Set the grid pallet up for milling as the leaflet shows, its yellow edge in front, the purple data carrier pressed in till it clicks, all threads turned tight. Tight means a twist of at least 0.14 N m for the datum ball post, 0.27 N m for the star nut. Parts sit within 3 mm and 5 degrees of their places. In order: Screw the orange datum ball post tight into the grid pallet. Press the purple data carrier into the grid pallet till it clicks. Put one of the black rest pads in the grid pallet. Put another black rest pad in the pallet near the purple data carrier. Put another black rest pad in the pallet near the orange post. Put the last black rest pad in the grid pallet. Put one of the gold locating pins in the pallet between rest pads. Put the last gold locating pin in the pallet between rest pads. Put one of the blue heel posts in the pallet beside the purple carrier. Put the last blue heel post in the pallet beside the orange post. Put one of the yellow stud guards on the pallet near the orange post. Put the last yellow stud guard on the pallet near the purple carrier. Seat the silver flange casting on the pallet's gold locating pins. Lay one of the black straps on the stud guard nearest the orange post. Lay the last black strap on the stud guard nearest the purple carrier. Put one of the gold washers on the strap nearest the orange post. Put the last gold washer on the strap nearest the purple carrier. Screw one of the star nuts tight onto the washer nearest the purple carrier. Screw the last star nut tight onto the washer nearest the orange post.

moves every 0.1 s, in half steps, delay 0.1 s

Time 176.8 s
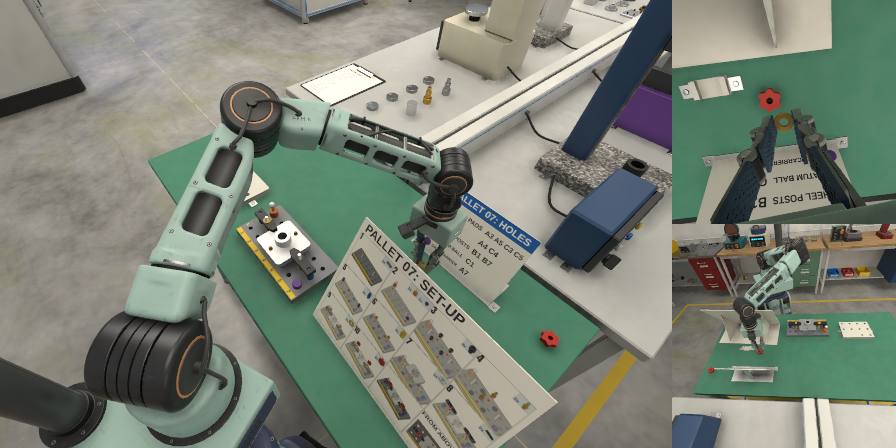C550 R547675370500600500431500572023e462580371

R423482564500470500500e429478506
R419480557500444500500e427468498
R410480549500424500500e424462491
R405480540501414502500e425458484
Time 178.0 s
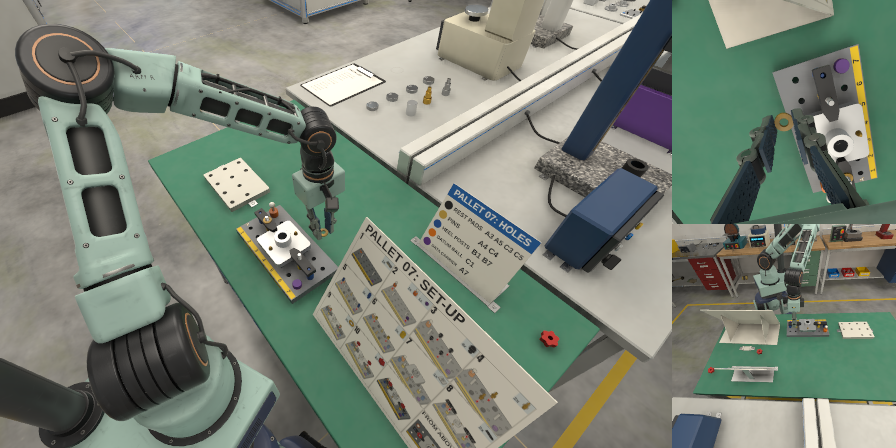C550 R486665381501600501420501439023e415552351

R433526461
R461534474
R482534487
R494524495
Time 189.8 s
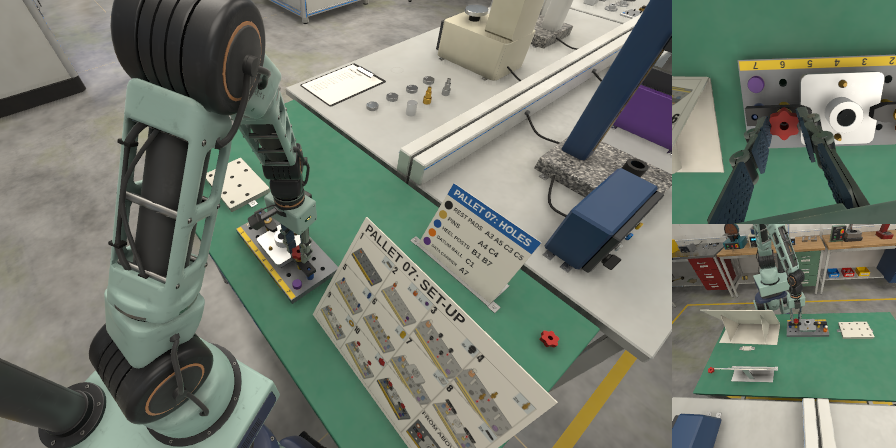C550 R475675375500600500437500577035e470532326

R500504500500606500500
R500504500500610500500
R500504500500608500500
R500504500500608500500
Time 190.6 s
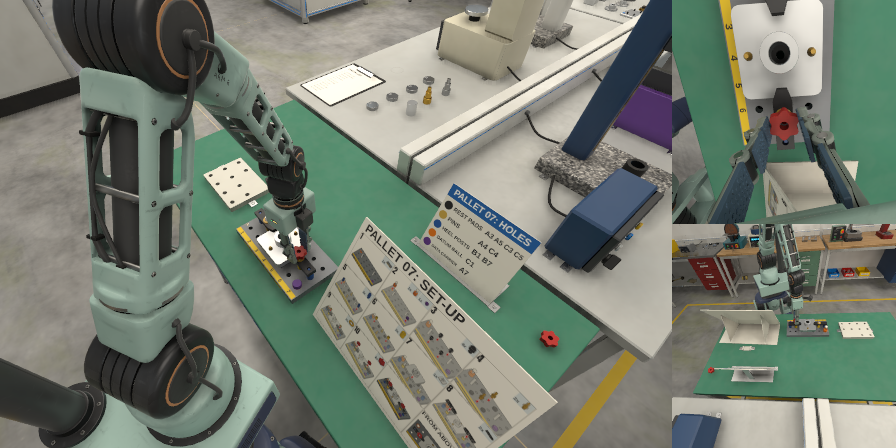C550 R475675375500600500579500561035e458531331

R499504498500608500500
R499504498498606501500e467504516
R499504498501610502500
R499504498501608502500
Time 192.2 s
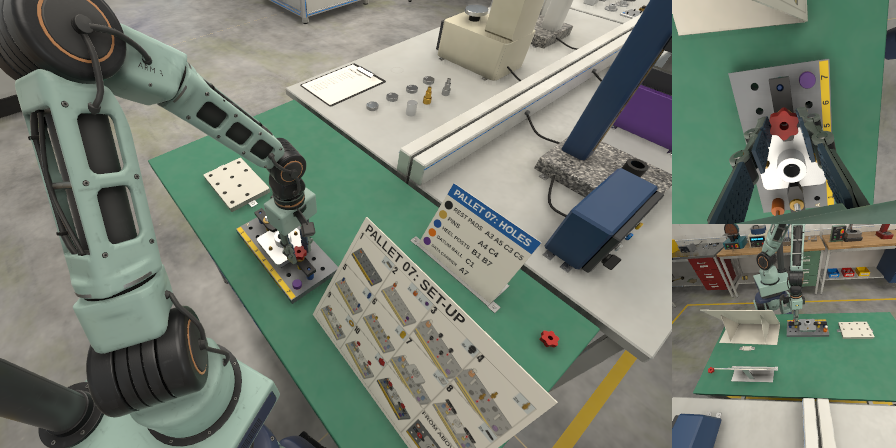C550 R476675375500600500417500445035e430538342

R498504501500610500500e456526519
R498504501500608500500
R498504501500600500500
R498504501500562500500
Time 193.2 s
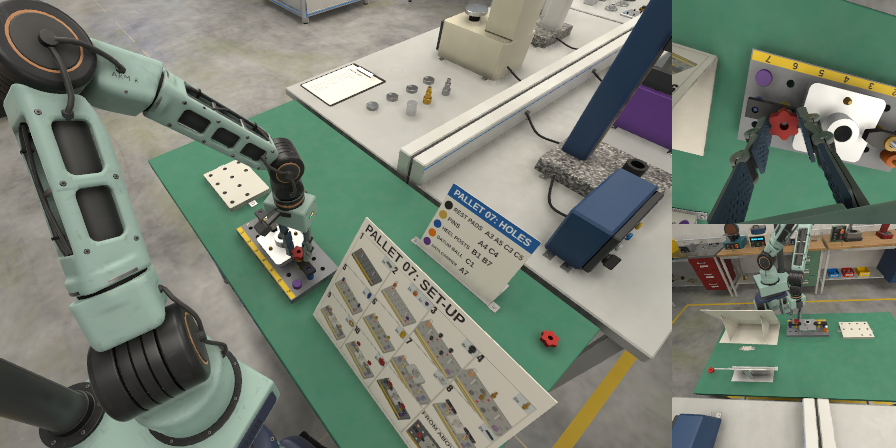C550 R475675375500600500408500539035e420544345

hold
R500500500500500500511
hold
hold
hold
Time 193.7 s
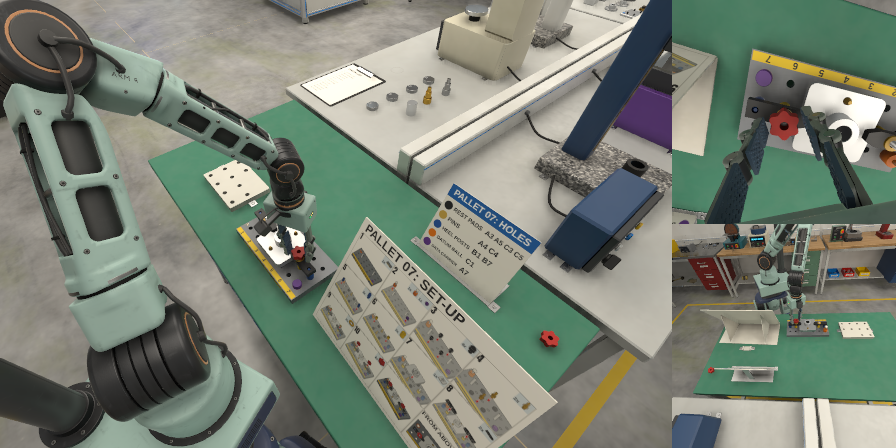C550 R475675375500600500408500539046e420544345

R500500500500484500500
R500502500500444500500
R500504500500408500500
R500502500500394500500
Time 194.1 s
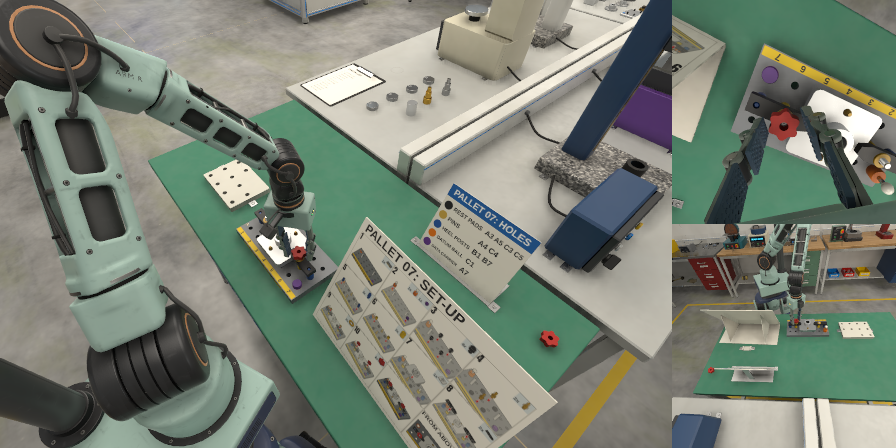C550 R475676375500600500400500503046e424541344

R498500501500392500500
R498500501500394500500
R500500500500392500500
R502500499500392500500
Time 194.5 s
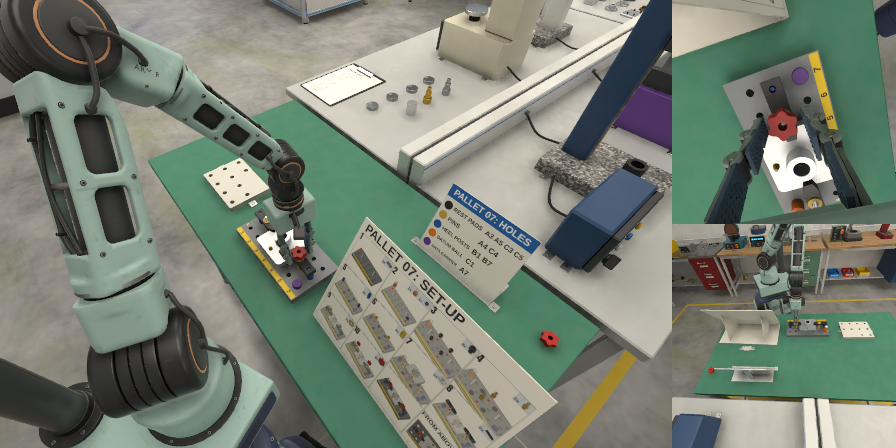C550 R475676375500600500430500429046e433537340

R500498500500394500500
R500500500500392500500
R500500500500394500500
R500500500501396502500e528492490
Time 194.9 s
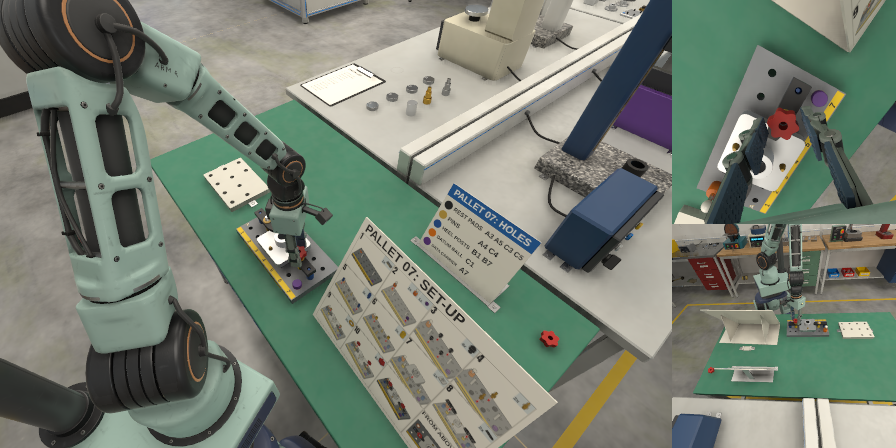C550 R475676375501600500503500400046e441534337

R500498500500394500500
R500500500500394500500
R500500500500392500500
R501500502500392500500
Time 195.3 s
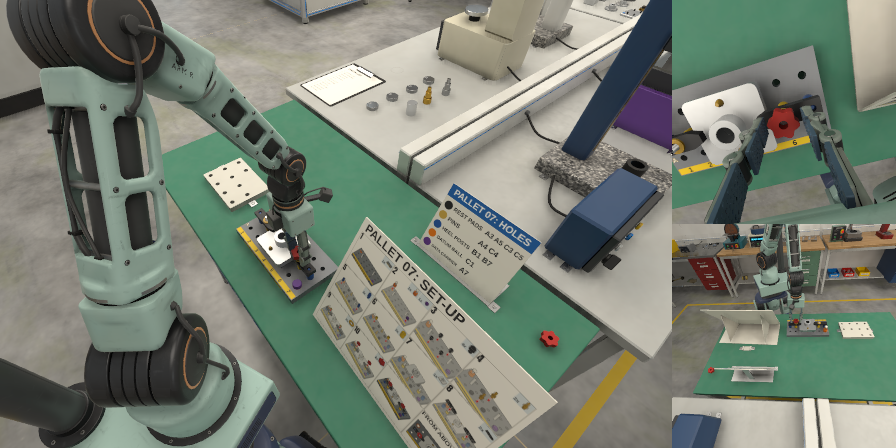C550 R475676375500600500575500433046e447533335

R500500500500394500500
R500500500500396500500
R500500500500396500500
R500500500500392500500
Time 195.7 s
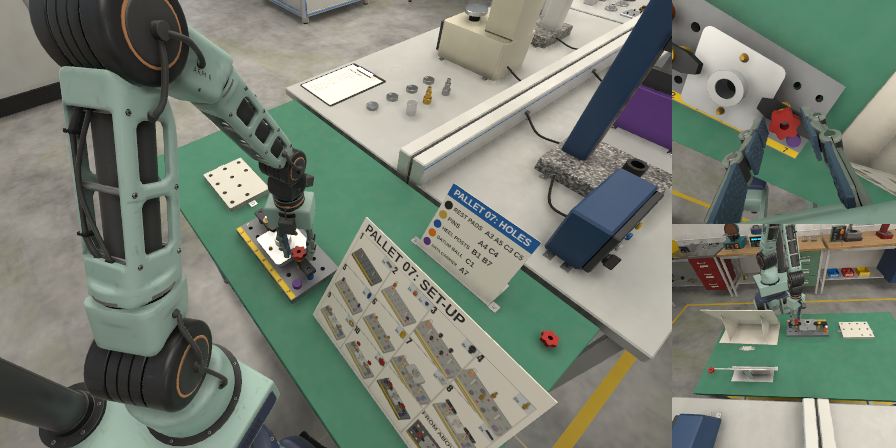C550 R475676375500600500600500508046e454532332

R500500500500396500500
R500500500500396500500
R500500500500392500500
R500500500500392500500
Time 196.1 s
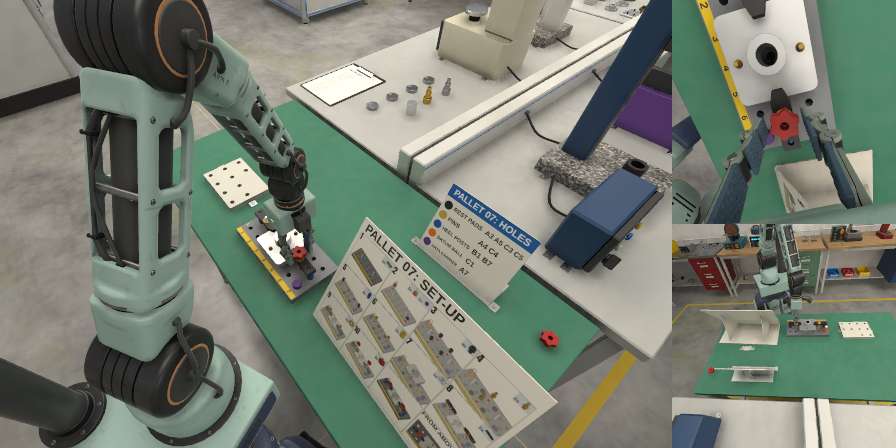C550 R475676375500600500564500577046e461532330

R500500500500392500500
R500500500500394500500
R500500500500394500500
R500500500500396500500e522502490
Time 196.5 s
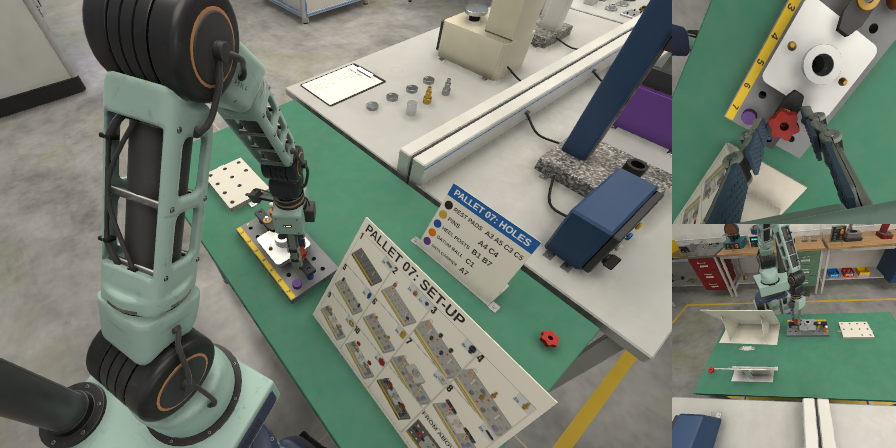C550 R475676375500600500488500599046e467532328

R500500500500394500500
R499500498500394500500
R499500498500396500500
R500500500500394500500
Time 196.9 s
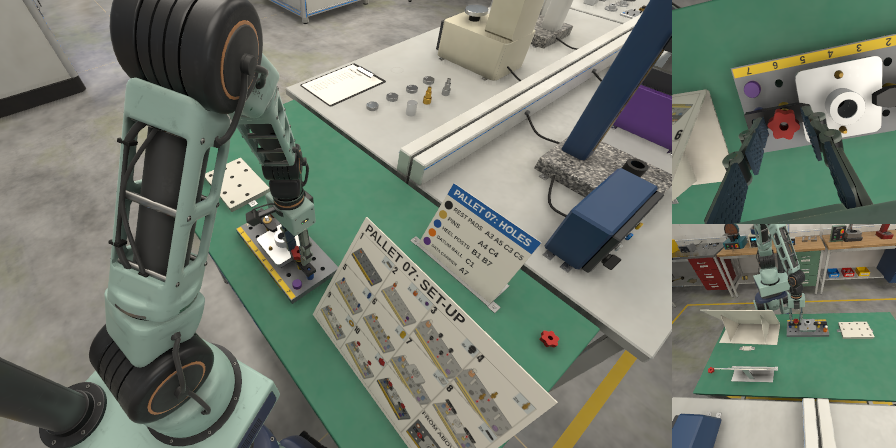C550 R475676375500600500420501560046e473533325

R500500500500410500500
R500500500501454502500
R500502500501486502500
hold
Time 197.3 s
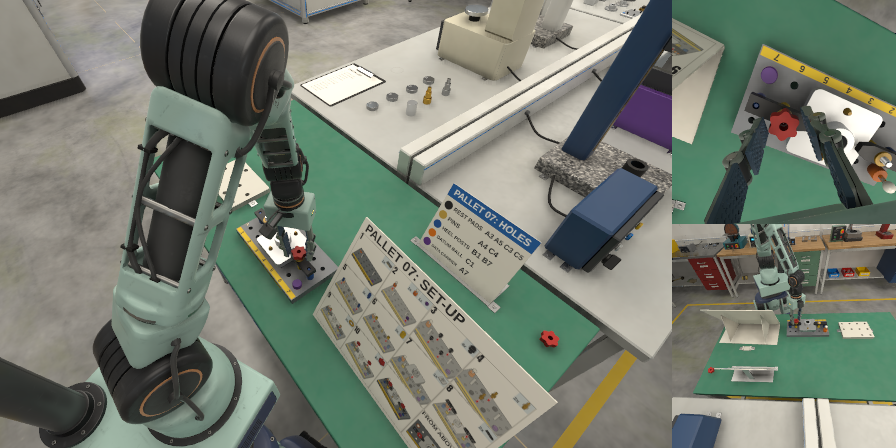C550 R475676375500600500402500522046e477534324

R500500500
R500498500500502500460
R500500500500502500460
R500500500500500500460
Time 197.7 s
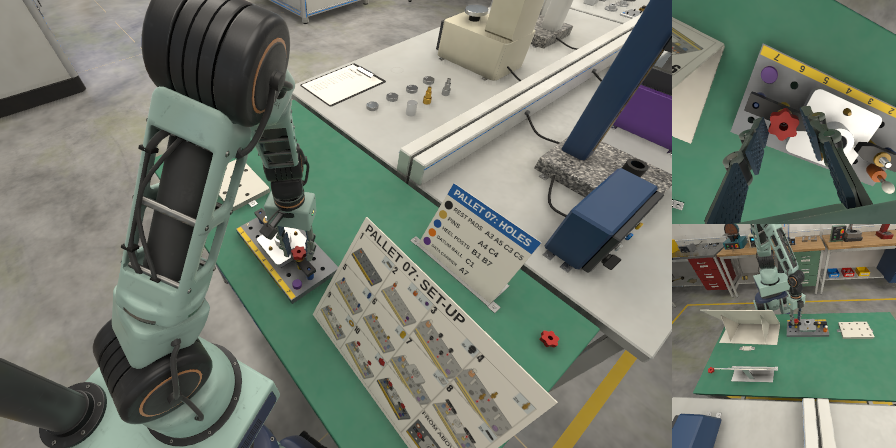C550 R475676375500600500403500523037e477534324

R500500500500500500463
hold
hold
R500500500500516500500
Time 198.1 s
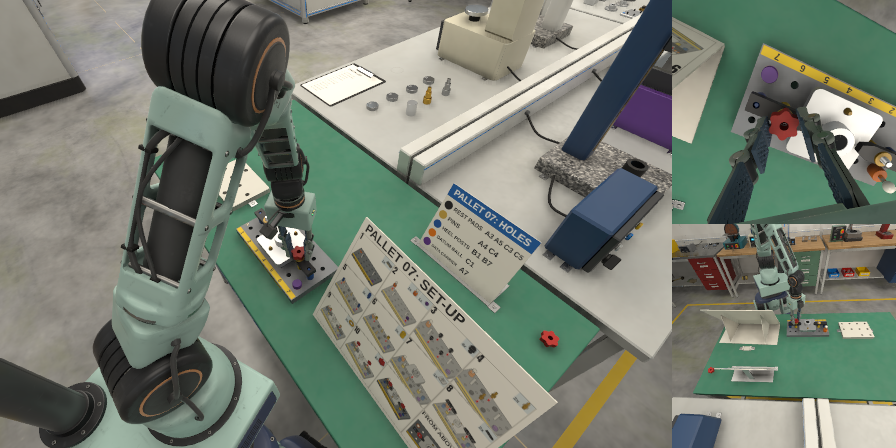C550 R475676375500600500403500523035e477534324

R500500500500558500500
R500500500500592500500
R500500500500606500500
R500500500500608500500
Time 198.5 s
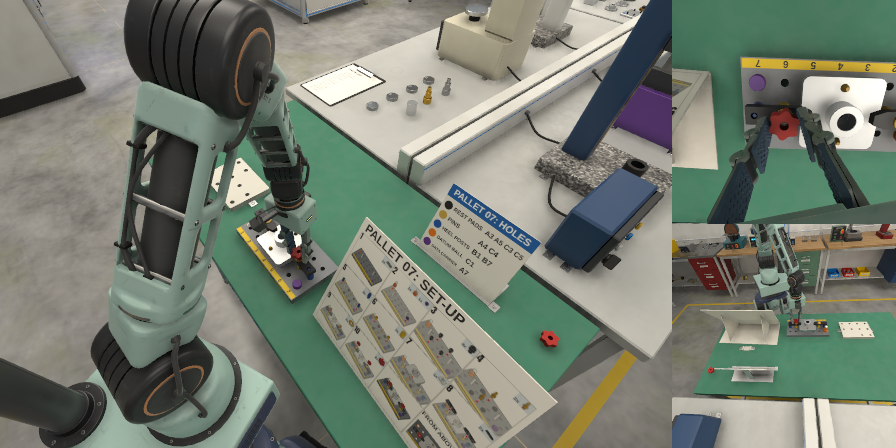C550 R475676375500600500431500572035e472533326

R500500500500608500500
R500500500500604500500
R500500500500606500500
R500500500500606500500
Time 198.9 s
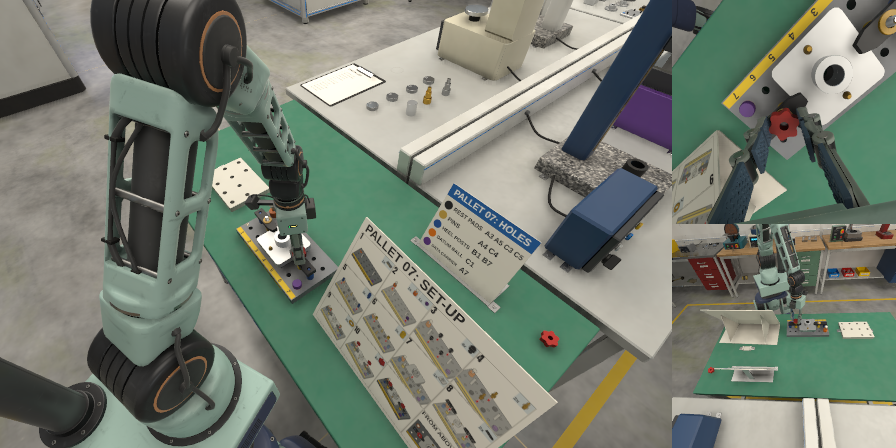C550 R475676375500600500505500600035e466532328

R500500500500606500500
R499500498500606500500
R499500498500606500500
R499500498500606500500
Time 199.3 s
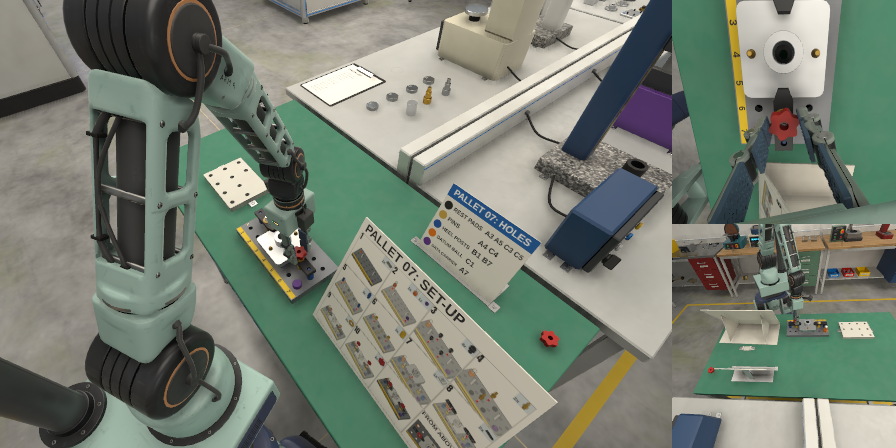C550 R475676375500600500576500565035e460532330

R499500498500604500500
R499500498501604502500
R499502498501606502500
R499502498500606500500e465502516
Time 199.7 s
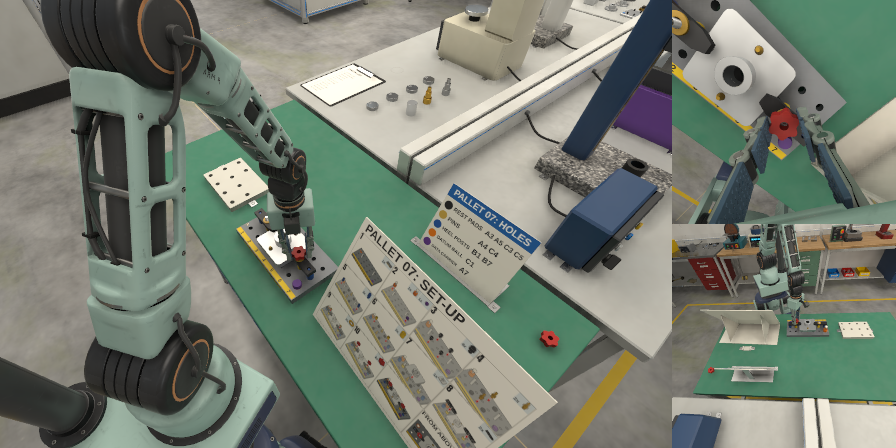C550 R475676375500600501600500491035e454532332

R499502498498604501500
R498502499498606501500
R498502499500606500500
R498502499501606502500
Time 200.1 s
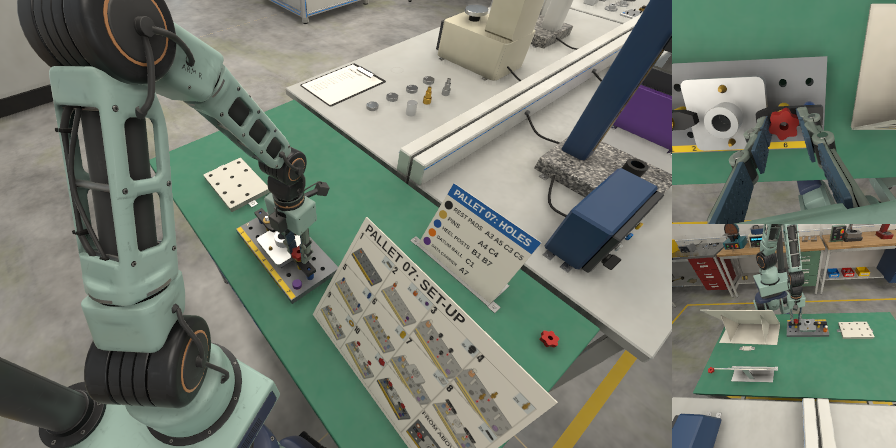C550 R475676375501600500563500423035e447533335

R498502499501606502500
R498502499500604500500
R498502499500604500500
R498502499501606502500
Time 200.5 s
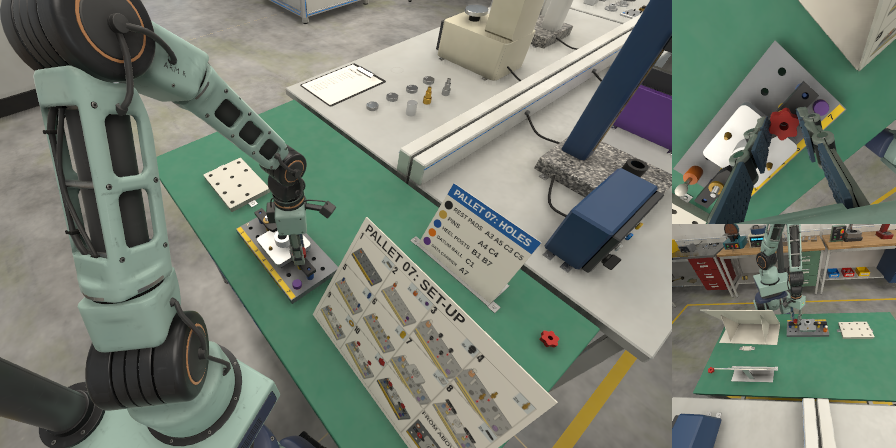C550 R475676375500600500488500401035e440534338

R498502499501606502500
R498502499500604500500
R498502499498606501500e456518519
R498502499498608501500
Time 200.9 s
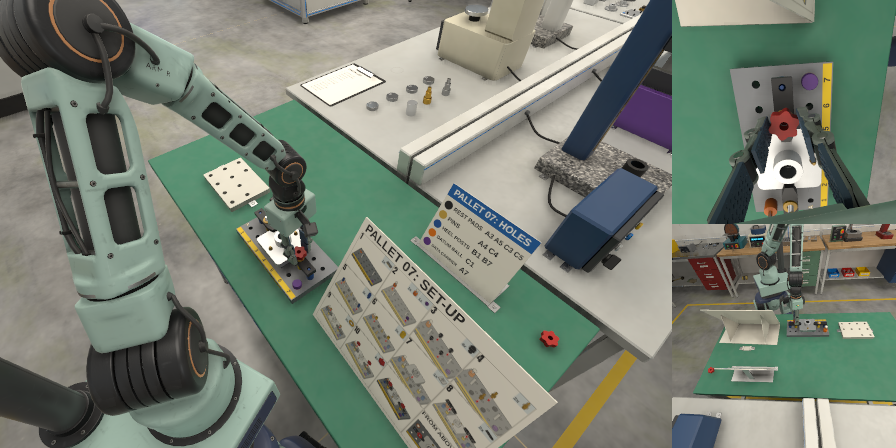C550 R475676375500600500420500440035e433537341

R498502499500606500500
R498502499500606500500
R498502501498606501500
R498502501498590501500
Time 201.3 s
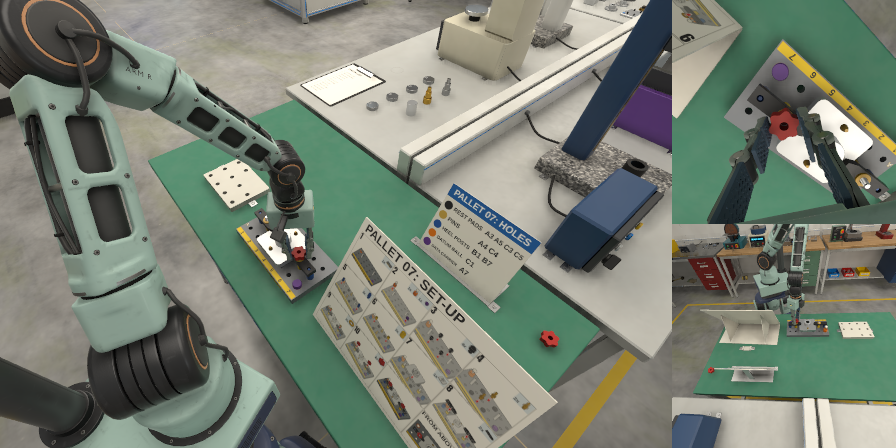C550 R475676375500600500401500516035e424541344

R498502501500548500500
hold
hold
R500502500500500500510
